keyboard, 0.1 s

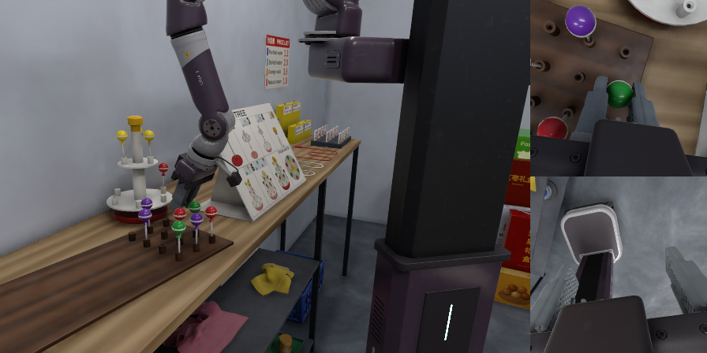R 502 78 1237, 0 100 0, 98 0 22, 94. L -188 322 859, -41 89 22, 46 0 89, 25. Base. Camera 401, 1 28 96, 100 -3 0

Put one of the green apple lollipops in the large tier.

L> r12 x25
